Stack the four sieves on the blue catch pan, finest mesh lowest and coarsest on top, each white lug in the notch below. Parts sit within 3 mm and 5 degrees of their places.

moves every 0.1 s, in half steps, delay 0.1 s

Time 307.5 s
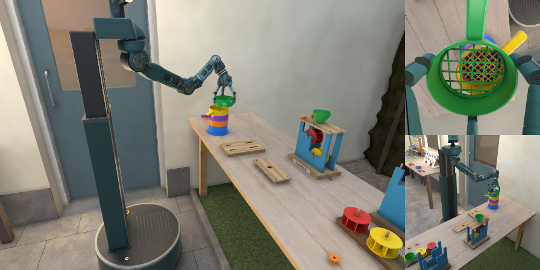C523 R531599618500600501412499548124t500430653i560535654m439535654e472572588

R464516531i482487501m518488502
R476520518i482487501m518488502
R489516506i482487501m518488502
Ri482487501m518488502
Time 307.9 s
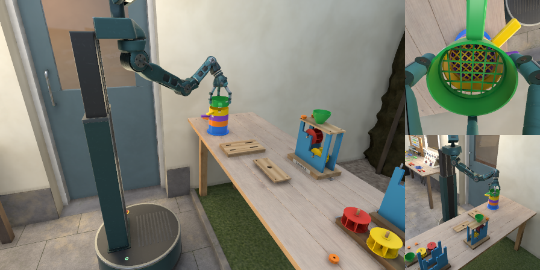C523 R525602624500600500412500547124t500430653i560535654m439535654e468575590

Ri482487501m518488502
Ri482487501m518488502
Ri482487501m518488502
R499502502i482487501m518488502
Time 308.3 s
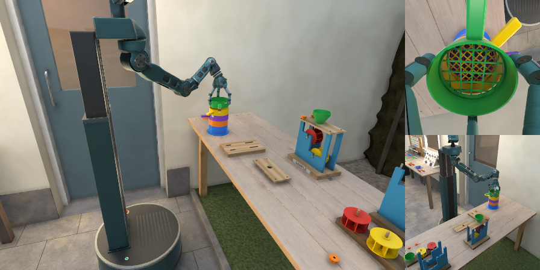C523 R525603624500600500412500547124t500430653i560535654m439535654e468575590

R502508501i482487501m518488502
R502512501i482487501m518488502
R500512500501500498500i482487501m518488502
R500510500i482487501m518488502
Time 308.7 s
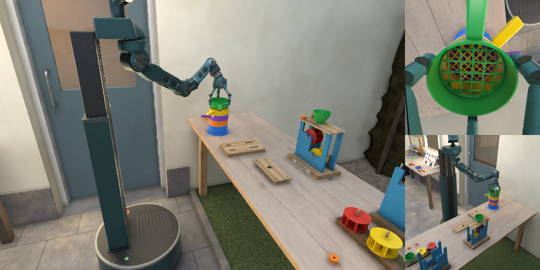C523 R525605624500600500412500547124t500430653i560535654m439535654e468575590

R498510499i482487501m518488502
R500512500i482487501m518488502
R500512500i482487501m518488502
R500508500i482487501m518488502
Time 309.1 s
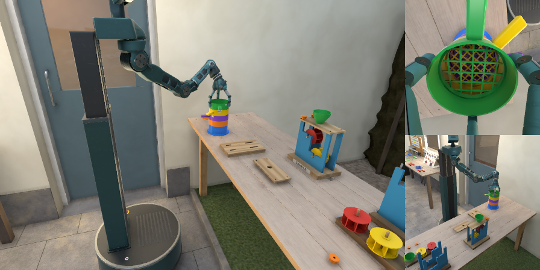C523 R525607624501600500412501547124t500430653i560535654m439535654e467577589

Ri482487501m518488502
Ri482487501m518488501
Ri482487502m518488502
Ri482487502m518488502
Rt500507501i491493501m509494501
R500500500t500499500i499500500m500500501
R500498500i501500500m499501500
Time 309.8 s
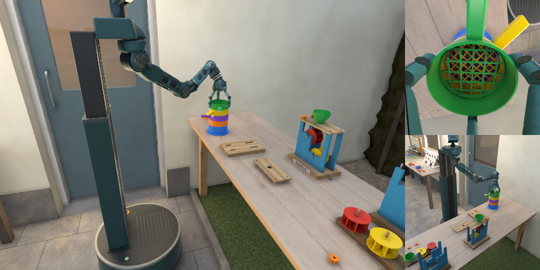C523 R525608624501600500412500547126t500429653i561535654m438536654e467577589

R500496500t500499500i501501500m499501500
R500494500t500498500i502501500m499501500
R500490500t500497500i502501500m498501500
R499476502t500490500i508505500m492504500
R499458502t500491500i509505500m492505500
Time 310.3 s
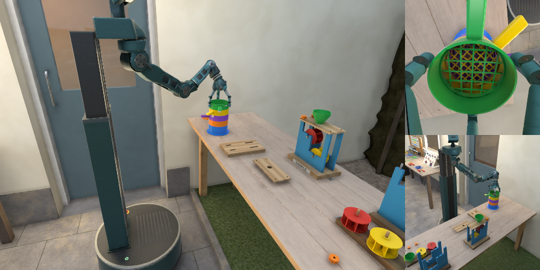C523 R525607624501600500412501547131t500426653i563536653m436537654e467577589

R490436509500496500500t500492499i507504499m494504499
R474416522501490498500i503502499
R450412545502480494500m499501499
R422432566501470492500
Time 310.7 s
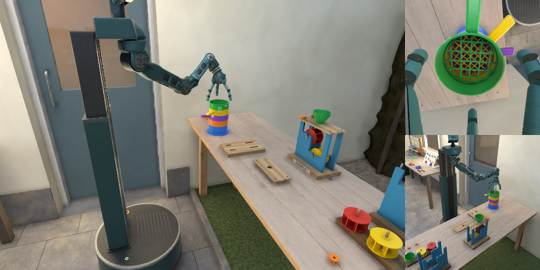C523 R523595626501600501410501544148t500416653i572541653m428541653e468572593

R410454574500468489500
R415468567502472490500
R435478550503478493500
R458486531502486494500
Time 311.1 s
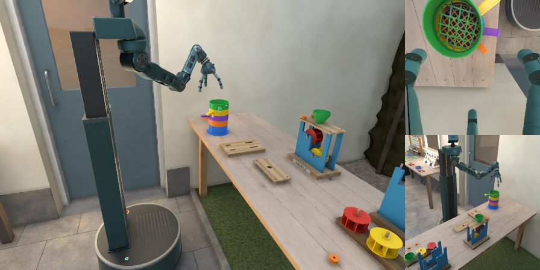C523 R506583640508600503403507525148t500415652i573542653m427542653e458571601

R479492515503492497500
hold
R497500501
R500500500
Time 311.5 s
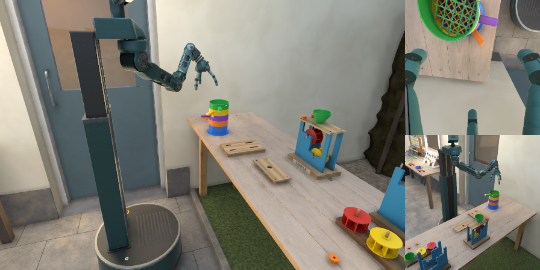C523 R500581644511599505402510518148t500415652i573542653m427542653e453571603

hold
hold
hold
hold
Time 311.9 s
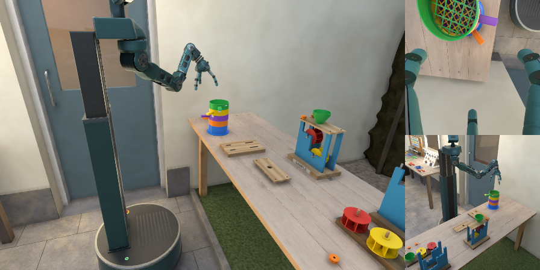C523 R500581645511599505402510518148t500415652i573542653m427542653e454571603

hold
hold
hold
hold
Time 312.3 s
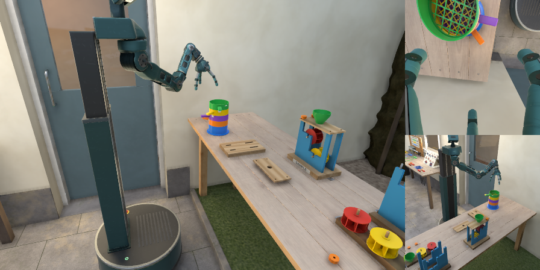C523 R500581644511599505402510518148t500415652i573542653m427542653e454571603

done
